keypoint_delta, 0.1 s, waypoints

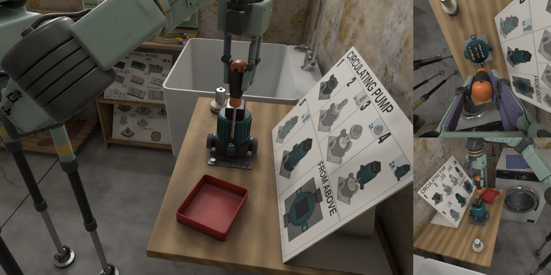R 71 269 576, 0 100 0, 90 0 -45, 31. Base. Camera 511, 1 60 80, 100 -2 0

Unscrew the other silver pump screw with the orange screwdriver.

R501500499523500513477500489 B500500500
